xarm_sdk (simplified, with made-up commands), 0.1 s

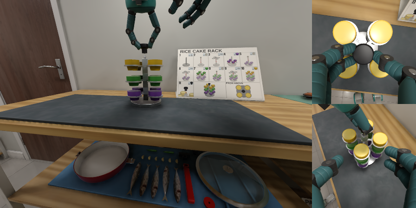R 541 -117 295, 49 59 -64, 77 -64 1, 65, tips 0 -42 145, 12 40 147, -12 41 147. L 623 -14 236, 35 -7 -93, -18 -98 0, 24, tips 0 21 145, 12 -20 146, -12 -19 146. Camera 194 -10 142, 95 -10 -30, -11 -99 0
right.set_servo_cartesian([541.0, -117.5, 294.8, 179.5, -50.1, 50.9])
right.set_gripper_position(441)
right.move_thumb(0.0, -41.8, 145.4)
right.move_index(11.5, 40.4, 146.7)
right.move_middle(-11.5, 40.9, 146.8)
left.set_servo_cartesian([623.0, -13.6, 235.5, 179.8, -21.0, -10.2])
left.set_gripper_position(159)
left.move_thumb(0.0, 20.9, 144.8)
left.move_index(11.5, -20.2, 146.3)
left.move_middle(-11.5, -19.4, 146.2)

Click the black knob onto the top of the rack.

right.set_servo_cartesian([540.8, -117.3, 294.9, 179.5, -50.1, 50.9])
right.set_gripper_position(446)
right.move_thumb(0.0, -42.4, 145.3)
right.move_index(11.5, 40.7, 146.7)
right.move_middle(-11.5, 41.2, 146.8)
left.set_servo_cartesian([624.0, -13.7, 231.6, 179.8, -21.3, -10.2])
left.set_gripper_position(58)
left.move_thumb(0.0, -2.6, 135.0)
left.move_index(11.5, -1.8, 139.7)
left.move_middle(-11.5, -1.1, 139.6)
